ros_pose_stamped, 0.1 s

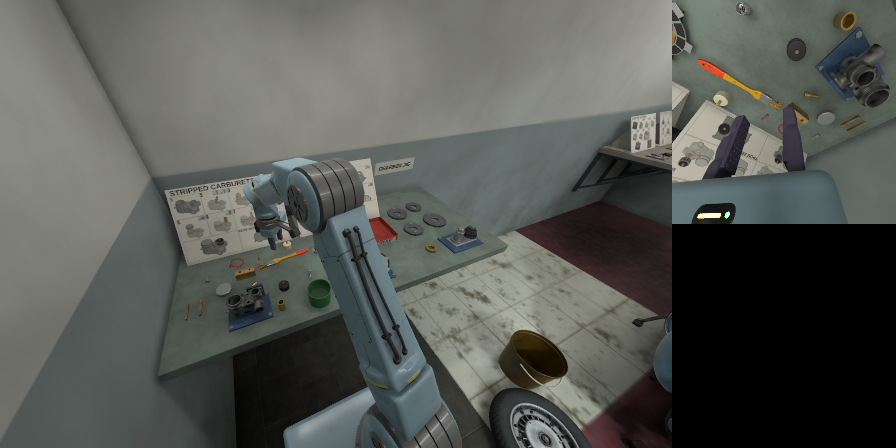R 600 130 976, 0 0 -100, -82 57 0, 41. Camera 21 151 1467, 74 -31 -60, -38 -92 0
pose: {position: {x: 0.5996, y: 0.1304, z: 0.9757}, orientation: {x: -0.464, y: 0.886, z: -0.001, w: 0.002}}
gripper: {position: 0.0408}

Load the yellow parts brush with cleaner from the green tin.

pose: {position: {x: 0.6423, y: 0.1030, z: 0.9564}, orientation: {x: -0.609, y: 0.793, z: -0.004, w: 0.005}}
gripper: {position: 0.0340}
